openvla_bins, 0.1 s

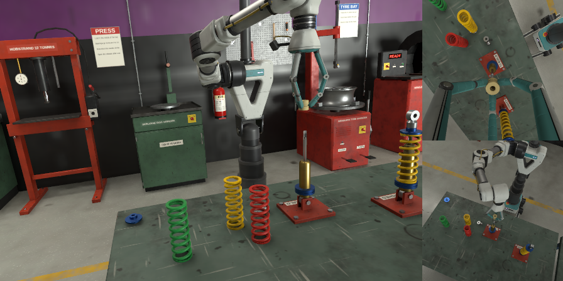R 272 -108 820, 8 97 25, 70 -23 68, 22, tips 0 -17 199, 15 9 199, -15 8 199. Base. Camera 470, -8 -97 -25

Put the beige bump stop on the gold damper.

130 139 130 128 128 128 9 128 128 128 128 128 128 128 128 128 128 128 128
